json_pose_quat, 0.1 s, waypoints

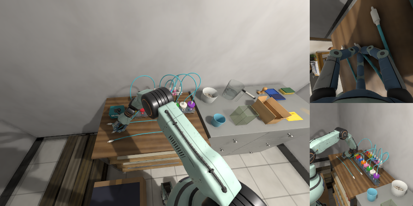R 436 446 814, -35 64 -68, 33 -60 -73, 7, tips 0 -16 146, 9 2 145, -9 2 144. Base. Head -6 50. Camera 47 202 1552, 64 -7 -77, -11 -99 0
{"arm": {"position": [0.436, 0.446, 0.814], "rotation": [0.385, -0.889, -0.227, 0.097], "gripper": 0.007, "thumb": [0.000, -0.016, 0.146], "index": [0.009, 0.002, 0.145], "middle": [-0.009, 0.002, 0.144]}, "base": [0.000, 0.000, 0.000], "head": [-0.105, 0.872]}

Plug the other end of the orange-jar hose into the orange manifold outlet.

{"arm": {"position": [0.437, 0.445, 0.815], "gripper": 0.000, "thumb": [0.000, -0.015, 0.146], "index": [-0.004, 0.000, 0.138], "middle": [0.004, 0.000, 0.138]}, "head": [-0.117, 0.871]}
